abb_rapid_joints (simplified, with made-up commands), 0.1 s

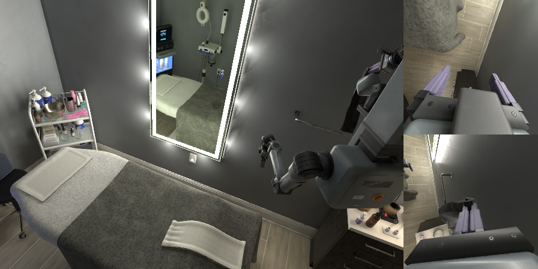R joints 164 27 -123 73 -80 35 -120, 536 -249 1114, 66 7 -75, 72 -33 61, 6. L joints 18 -5 -4 84 23 -100 49, 539 184 376, 5 -13 -99, 91 -41 10, 94. Torso joints 698. Base. Camera -723 873 1613, 77 -13 -62, -8 -99 11
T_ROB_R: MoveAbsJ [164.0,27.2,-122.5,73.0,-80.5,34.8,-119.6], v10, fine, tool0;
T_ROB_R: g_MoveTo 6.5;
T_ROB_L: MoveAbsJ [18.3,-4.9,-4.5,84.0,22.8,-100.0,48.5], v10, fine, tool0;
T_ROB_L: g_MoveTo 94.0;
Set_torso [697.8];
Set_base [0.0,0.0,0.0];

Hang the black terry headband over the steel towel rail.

T_ROB_R: MoveAbsJ [164.0,27.1,-122.6,73.0,-80.6,34.7,-119.5], v20, fine, tool0;
T_ROB_R: g_MoveTo 4.7;
T_ROB_L: MoveAbsJ [18.2,-5.0,-4.4,84.0,22.8,-100.0,48.5], v30, fine, tool0;
Set_base [0.8,0.8,0.1];
